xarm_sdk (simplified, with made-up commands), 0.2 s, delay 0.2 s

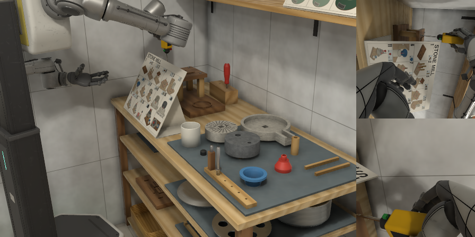R 688 38 1120, 71 -3 -70, 0 100 -3, 36, tips 14 23 134, 25 74 135, 6 75 135, -11 74 131. L 294 63 1035, 20 -85 49, -84 11 53, 104, tips 9 10 133, 25 -112 135, 6 -113 135, -11 -113 131. Base. Camera -583 -1577 1520, 59 72 -37, 76 -65 -3
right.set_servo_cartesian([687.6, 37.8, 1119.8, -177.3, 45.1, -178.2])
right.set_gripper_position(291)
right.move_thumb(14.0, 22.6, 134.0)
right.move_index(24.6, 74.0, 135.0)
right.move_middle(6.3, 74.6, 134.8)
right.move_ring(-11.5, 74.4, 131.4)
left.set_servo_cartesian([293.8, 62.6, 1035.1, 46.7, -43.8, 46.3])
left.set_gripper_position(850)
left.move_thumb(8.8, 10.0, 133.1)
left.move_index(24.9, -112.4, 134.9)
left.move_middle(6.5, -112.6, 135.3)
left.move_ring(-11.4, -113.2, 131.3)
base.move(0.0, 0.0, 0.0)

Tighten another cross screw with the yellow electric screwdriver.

right.set_servo_cartesian([688.5, 36.7, 1110.2, -177.0, 44.5, -178.2])
right.set_gripper_position(173)
right.move_thumb(21.5, 69.5, 114.0)
right.move_index(22.2, 49.1, 126.1)
right.move_middle(6.1, 62.4, 131.1)
right.move_ring(-11.4, 68.4, 129.3)
left.set_servo_cartesian([295.1, 62.7, 1034.8, 46.8, -43.7, 46.2])
left.move_thumb(8.8, 9.9, 133.1)
left.move_index(24.9, -112.5, 134.8)
